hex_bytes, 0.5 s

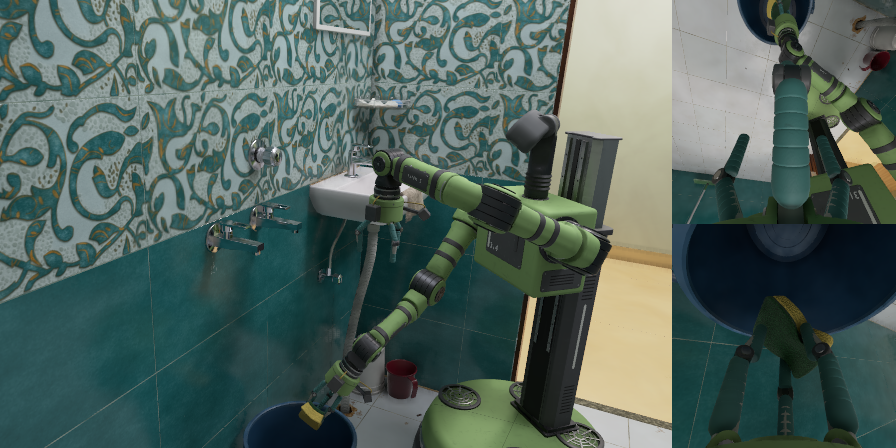R -14 931 1276, -56 83 -5, 49 28 -82, 45. L 135 463 1262, 0 100 0, -33 0 95, 102. Camera 1290, 1 30 96, 100 -4 0

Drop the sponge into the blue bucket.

8017FB7FF8008008001EC800800800800800800000
